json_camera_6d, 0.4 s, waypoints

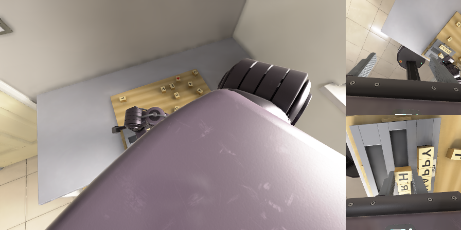R -147 84 723, -5 34 94, -38 -88 29, 33. L -500 3 240, 0 45 89, 64 -69 34, 110. Base. Head -50 64. Camera 759, 0 -44 -90
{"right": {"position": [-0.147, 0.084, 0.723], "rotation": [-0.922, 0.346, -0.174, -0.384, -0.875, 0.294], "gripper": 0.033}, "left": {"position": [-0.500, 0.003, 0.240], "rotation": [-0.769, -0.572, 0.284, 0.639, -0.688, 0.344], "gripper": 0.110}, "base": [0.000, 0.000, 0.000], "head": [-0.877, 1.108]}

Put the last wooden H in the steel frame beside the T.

{"right": {"position": [-0.145, 0.090, 0.738], "rotation": [-0.926, 0.338, -0.170, -0.375, -0.878, 0.296], "gripper": 0.020}, "left": {"position": [-0.500, 0.003, 0.239], "rotation": [-0.770, -0.572, 0.282, 0.638, -0.688, 0.344], "gripper": 0.110}, "base": [0.000, 0.000, 0.000], "head": [-0.875, 1.109]}
